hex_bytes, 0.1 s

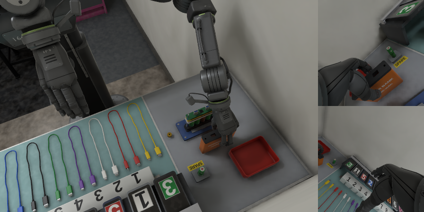R -200 395 281, 0 100 0, 39 0 -92, 81, tips 13 -10 103, 18 89 104, 3 90 105, -11 90 102, -24 88 86. L 151 692 303, 0 100 1, -41 0 91, 42, tips 12 -12 105, 20 -67 105, 6 -67 106, -8 -33 52, -18 -33 47. Base. Camera 774, -5 85 52, 100 6 0

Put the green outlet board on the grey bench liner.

80080080080080080000080080080080080080080080080080080080080080080080080279B80080080078C8008008008008008008008008008017F980F800800800800800800
